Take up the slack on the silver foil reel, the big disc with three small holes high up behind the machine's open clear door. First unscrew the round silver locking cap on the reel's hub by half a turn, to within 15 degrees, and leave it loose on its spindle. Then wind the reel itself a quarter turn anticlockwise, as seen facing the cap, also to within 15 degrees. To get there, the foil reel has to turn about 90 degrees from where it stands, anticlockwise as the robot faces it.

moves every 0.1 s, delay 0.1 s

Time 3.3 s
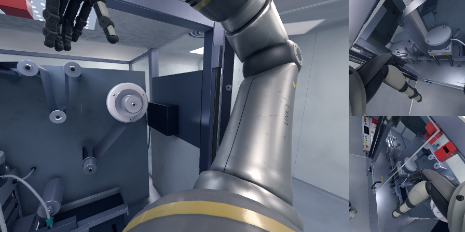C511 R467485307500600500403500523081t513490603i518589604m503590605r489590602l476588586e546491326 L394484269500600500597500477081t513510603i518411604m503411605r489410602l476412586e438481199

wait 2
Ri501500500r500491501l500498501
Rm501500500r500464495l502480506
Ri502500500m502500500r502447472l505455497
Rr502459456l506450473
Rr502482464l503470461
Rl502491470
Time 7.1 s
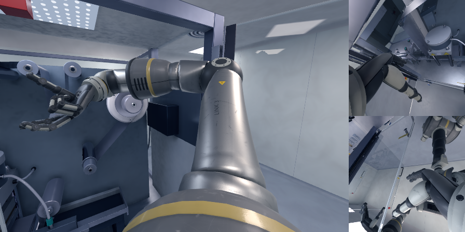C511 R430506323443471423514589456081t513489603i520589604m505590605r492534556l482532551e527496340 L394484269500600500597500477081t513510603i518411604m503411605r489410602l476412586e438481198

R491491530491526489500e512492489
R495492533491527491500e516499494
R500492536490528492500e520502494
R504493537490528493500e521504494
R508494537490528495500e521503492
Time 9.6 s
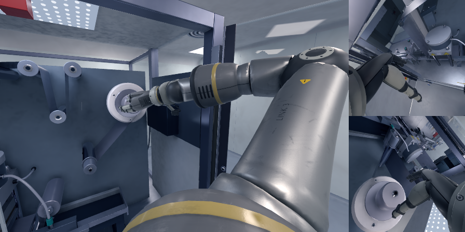C511 R460516395447500585421536450081t513489603i520589604m505590605r492534556l482532551e560497319 L394484269500600500597500477081t513510603i518411604m503411605r489410602l476412586e438481199

R492501518
R492500514
R494500510
R496500506
hold
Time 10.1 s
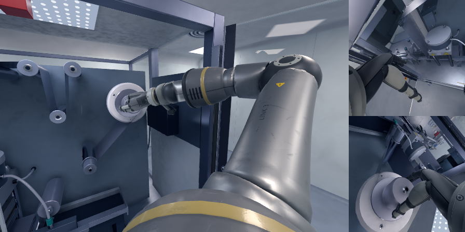C511 R456517404447501585421536450081t513489603i520589604m505590605r492534556l482532551e555498326 L394484269500600500597500477081t513510603i518411604m503411605r489410602l476412586e438481199

R500500501
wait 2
Rt500502501i500496501m500498500
Rt500505501i500492501m500495500
Rt500504501m500495500
Rt500505501i500495500m500495500
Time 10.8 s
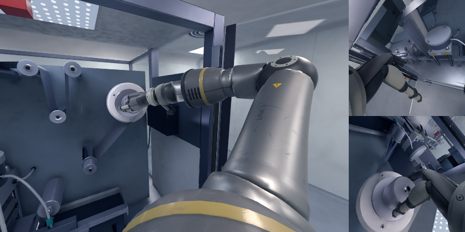C511 R456517404447500585421536450081t513492604i520584605m505587605r492534556l482532551e555498327 L394484269500600500597500477081t513510603i518411604m503411605r489410602l476412586e438481199

Rt500506500i500501500m500495500
Ri500502500m500495500
Rt500499500m500495500
Rt500508501i500495501
Rt501527500i499486501m500488499r500500498l501501498
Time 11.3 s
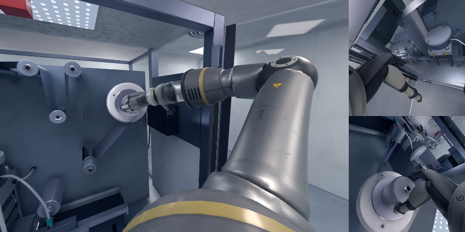C511 R456517404447500585421536450073t513497604i520584605m505581605r492534556l482532551e554498327 L394484269500600500597500477081t513510603i518411604m503411605r489410602l476412586e438481198

Rt502544495i499478501m500480498
Rt503548491i498476500m500476496r500500497l501500498
Ri498475500l501500498
Rm500476496r500500498
R499501499502500498500r500500498l500500498
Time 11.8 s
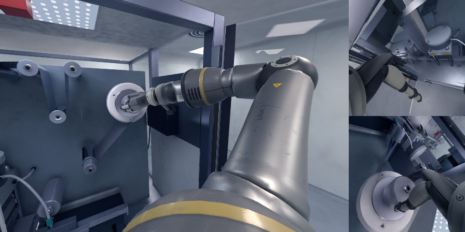C511 R456517404447500585421536450068t513500605i520581605m505580605r492534553l483533548e554498327 L394484269500600500597500477081t513510603i518411604m503411605r489410602l476412586e438481199

R499501499503500495500r500500498l500500498
R500502500504500494500
R500503500504500494500r500500498l500500498
R500503500504500493500
R501504500504500493500t498547490i501474500r500501498l500501498
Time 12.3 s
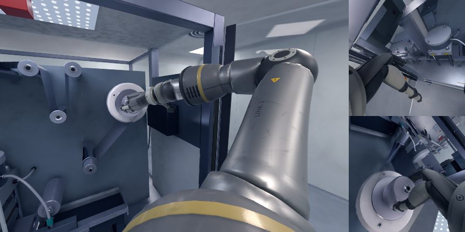C511 R456517404447500585424545453068t517500605i518581605m503579605r492533550l482533545e553495326 L394484269500600500597500477081t513510603i518411604m503411605r489410602l476412586e438481199

R501504500504500493500
R501504501504500492500t494547490r500501499
R501505501504500492500t492547490r500501499l500501499
R501505501504501491500t490547490
R501505501505501491500
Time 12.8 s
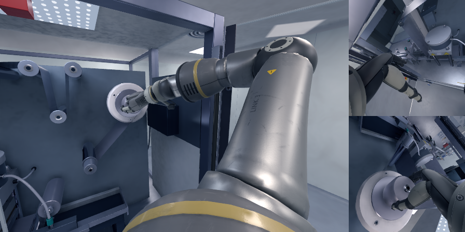C511 R456517404447499585429555456067t519500605i517581605m502578605r492535548l482534543e550491324 L394484269500600500597500477081t513510603i518411604m503411605r489410602l476412586e438481199

R501504501505500491500t489547490m504477496r500501499
R501504501505500490500t488547490i503474500
R501504501506500489500
R501503501507501489500e490489494
R501503500507501488500e494493496
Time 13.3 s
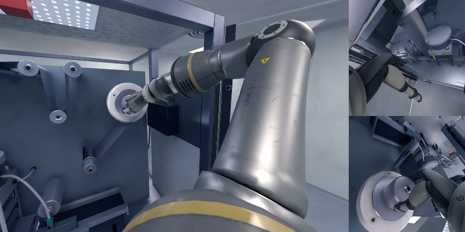C511 R456517404447500585437567460068t513500605i519581605m504579605r492536547l482535542e545486321 L394484269500600500597500477081t513510603i518411604m503411605r489410602l476412586e438481199

R500503500508500486500e495495497
R500502500510500484500e494496498
R500502499511500481500e494495498
R499502499513500480500e492494498
R499502499514501479500e491494498
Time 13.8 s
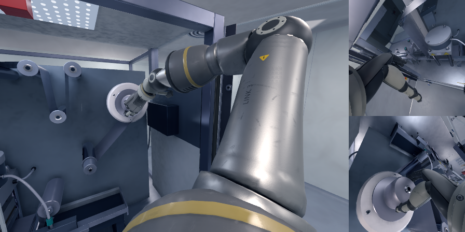C511 R456518404446501584458586473068t509500604i522580605m505580605r492536547l482535542e544485320 L394484269500600500597500477081t513510603i518411604m503411605r489410602l476412586e438481198

R499501499513501479500t500547491i498476500e490494498
R499501499511501483500e491493498
R499501499509500487500t503547491e492494497
R499500499506500492500
Rt505546491i496476500
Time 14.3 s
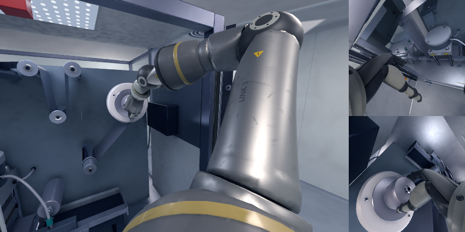C511 R456518404447501585486598490067t507500604i523580606m507580605r492536547l482535542e540483320 L394484269500600500597500477081t513510603i518411604m503411605r489410602l476412586e438481198

hold
Rt506546491
R499500499502500498500e500500501
R499501499507500490500e496499501
R500502499514500480500t506547491e490496500
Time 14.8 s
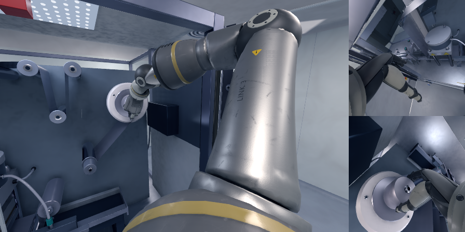C511 R456518404447501585490599493068t510500604i522580606m506580605r492536547l482535542e539482320 L394484269500600500597500477081t513510603i518411604m503411605r489410602l476412586e438481198

R500502500519500470500e485494501
R500502500523500464500e481494503
R501502500523500463500e484500509
R501502501522500465500e489507515
R502502501522500466500e492511519
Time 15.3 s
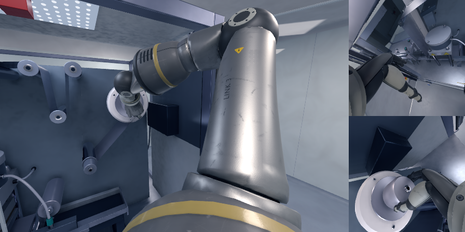C511 R456519404447501585542587525068t513499605i521581606m506579605r492536547l482535542e532481323 L394484269500600500597500477081t513510603i518411604m503411605r489410602l476412586e438481199

R502501501522500466500e493514521
R502501501522500466500e494516521
R502501501522500466500e496518521
R502500501522500465500e497518519
R502500501522499466500e491506508
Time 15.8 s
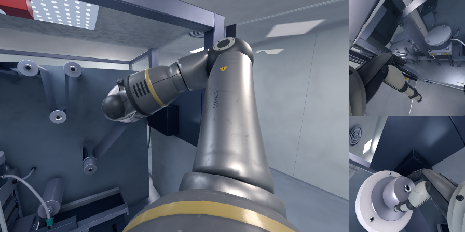C511 R456519404447501585583521551068t513499605i521581605m506579605r492536547l482535542e528488333 L394484269500600500597500477081t513510603i518411604m503411605r489410602l476412586e438481198

R502500501520499469500
R501499500518500472500
R501499500514500479500e490496498
R501499500509499486500e501504504
R501499500504499493500
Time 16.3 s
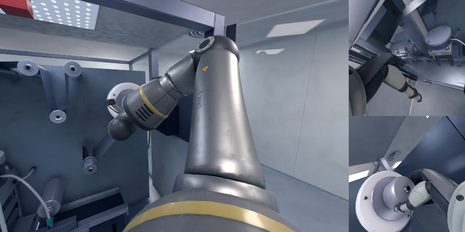C511 R457519405448500585579463549068t513500605i521581605m506579605r492536547l482535542e521487334 L394484269500600500597500477081t513510603i518411604m503411605r489410602l476412586e438481199

hold
hold
R500499500t500525499i499487501m500488499
Rt501500500i501500500m500499500
Rt500499500i500501500m500501500
hold
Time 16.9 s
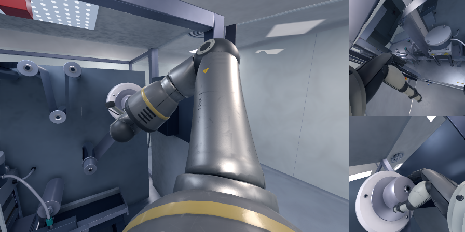C511 R457519405448500585578460548070t515498604i520581605m504579605r492536547l482535542e522488335 L394484269500600500597500477081t513510603i518411604m503411605r489410602l476412586e438481198

Rt500501500i500501500m501501500
Rt500500501m501501500
Rt500497500i500504500m501505500
Rt499493498i500506499m500510500r500498502l500499503
Rt499493498m500508500r500498505l501498503
Rt499496499m500503500r500499504l500499505
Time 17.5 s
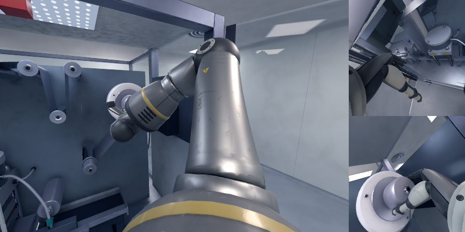C511 R457519405447500585577459548081t514493604i520588605m505586605r492535547l482534543e522488335 L394484269500600500597500477081t513510603i518411604m503411605r489410602l476412586e438481198

Rt499499500l500500503
Rr500501503l500500501
Rl500500501
Ri500502499r500500503l500500501
R500499500499500502500
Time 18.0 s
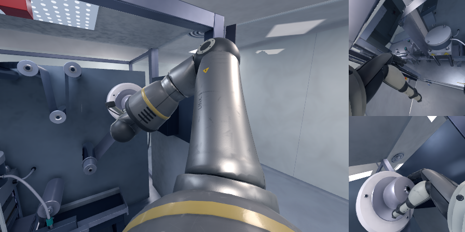C511 R457519405447500585577459548081t513489603i520588605m505590605r492535553l482533548e522488335 L394484269500600500597500477081t513510603i518411604m503411605r489410602l476412586e438481198

R500496500497499506500r500499502l501500502
R501492499494499511500i500503499
R501489499492499514500i500503499
R501488500491498516500i500502499
R501488500491498516500
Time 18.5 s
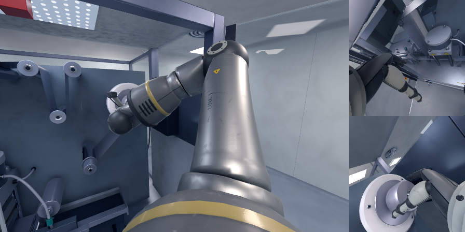C511 R457515404446499584582478553081t513489603i520590604m505590605r492534556l482533550e526489335 L394484269500600500597500477081t513510603i518411604m503411605r489410602l476412586e438481198

R502488500491498516500
R501488500490498516500
R501488500490498516500
R501488500491499516500
R501488500491499516500
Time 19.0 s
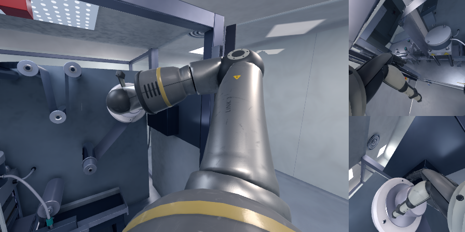C511 R458508404443497582581515556081t513489603i520589604m505590605r492534556l482533550e535493335 L394484269500600500597500477081t513510603i518411604m503411605r489410602l476412586e438481198

R500488500491498516500
R500488501491498516500
R501488501491498516500
R501488501491498516500
R500488501491498516500
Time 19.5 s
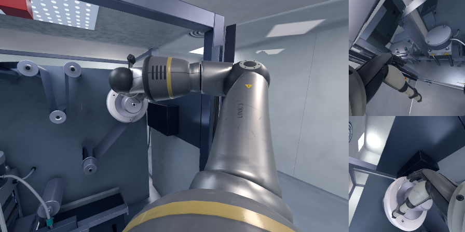C511 R458502405442494581569549553081t513489603i520589604m505590605r492534556l482533550e540498337 L394484269500600500597500477081t513510603i518411604m503411605r489410602l476412586e438481198

R499488501491498516500
R499488502491499517500
R499488503491499517500
R499488503491498516500
R498488505491498516500
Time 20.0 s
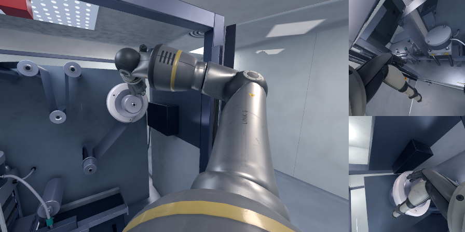C511 R457495405442490581550574545081t513489603i520589604m505590605r492534556l482533550e541504340 L394484269500600500597500477081t513510603i518411604m503411605r489410602l476412586e438481198

R496488508491498516500
R493491512492498513500
R491495515495499508500
R491498514
R493499510
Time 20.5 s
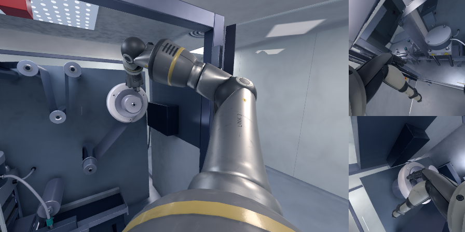C511 R455490411443488581528590533081t513489603i520589604m505590605r492534556l482533550e537507344 L394484269500600500597500477081t513510603i518411604m503411605r489410602l476412586e438481198

R497500505
R497500505
R497501505
hold
Rm500497501
hold
Rm500497502
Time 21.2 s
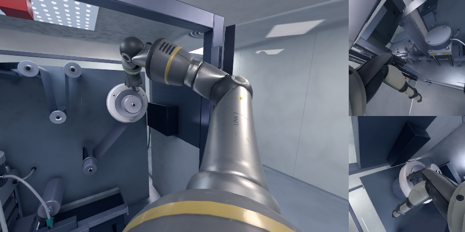C511 R453489413443489581528590532081t513489603i520589604m505591604r492534556l482533550e535506345 L394484269500600500597500477081t513510603i518411604m503411605r489410602l476412586e438481199

R495501503m501496502
R491499501
R485499498
R480499494m499495502
R477501492m498494502
R475504491
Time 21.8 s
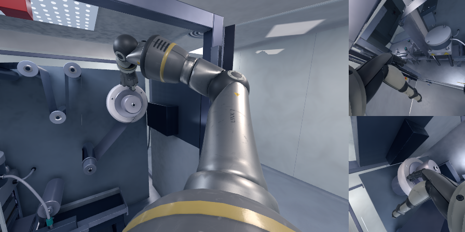C511 R449489410443489582529590532081t513489603i520589604m507592605r492534556l482533550e531503344 L394484269500600500597500477081t513510603i518411604m503411605r489410602l476412586e438481199

R475508491m499493502
R476512492
R478515493m499492502
R481517494m499491503
R484517496
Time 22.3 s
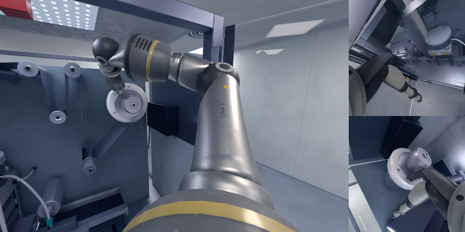C511 R439492404443489582529590532081t513489603i520589604m506592605r492534556l482533550e525499343 L394484269500600500597500477081t513510603i518411604m503411605r489410602l476412586e438481199

R487516498
R490514500m498490502
R492510502m497490502
R494507503m497490502
hold
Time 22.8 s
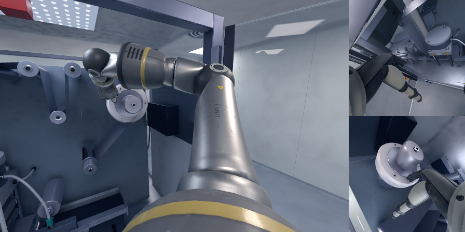C511 R433500400443489582529590532081t513489603i520588604m506590605r492534556l482533550e523499344 L394484269500600500597500477081t513510603i518411604m503411605r489410602l476412586e438481199

hold
Rm498493501
Ri501502499
R497501503m498494501
R500501499i500501500
R504501493i500499500m499496501
R510500484i500499501m501502500
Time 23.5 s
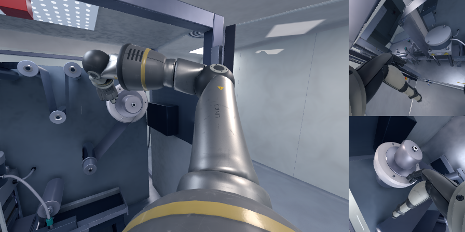C511 R433501400443489581528590532081t513489603i520588604m504585606r492534556l482533550e524500344 L394484269500600500597500477081t513510603i518411604m503411605r489410602l476412586e438481199

R516499475i500501500m502506499
R520499468i500501500m501506499
R521500465m501504499
R521500465
R519500469
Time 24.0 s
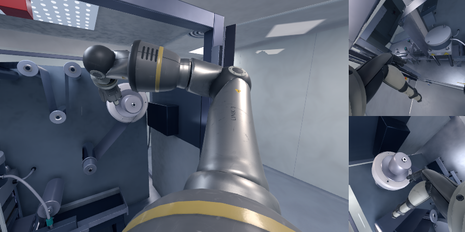C511 R442501385443487581528590534081t513489603i520589604m505589606r492534556l482533550e534501342 L394484269500600500597500477081t513510603i518411604m503411605r489410602l476412586e438481199

R515500476
R509500486
R503500495
hold
hold
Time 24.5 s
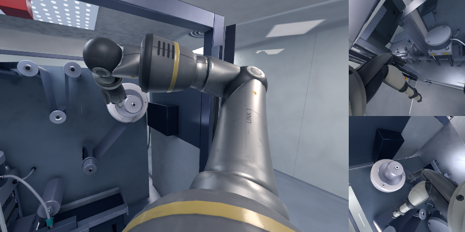C511 R449501374443487581528590534081t513489603i520589604m506590605r492534556l482533550e540501339 L394484269500600500597500477081t513510603i518411604m503411605r489410602l476412586e438481198

hold
hold
R500500500
hold
hold
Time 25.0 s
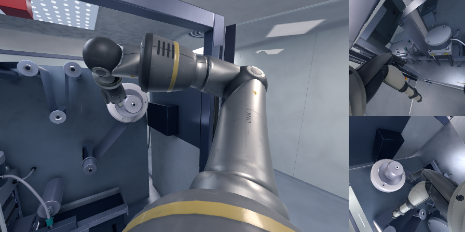C511 R449501374443487581528590534081t513489603i520589604m506590605r492534556l482533550e540501339 L394484269500600500597500477081t513510603i518411604m503411605r489410602l476412586e438481198

hold
hold
hold
hold
hold
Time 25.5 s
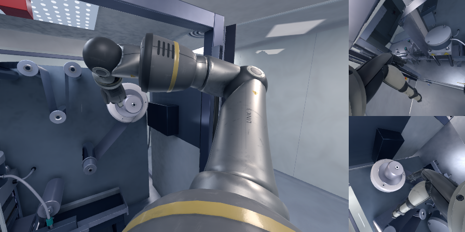C511 R449501374443487581528590534081t513489603i520589604m506590605r492534556l482533550e540501339 L394484269500600500597500477081t513510603i518411604m503411605r489410602l476412586e438481198

done
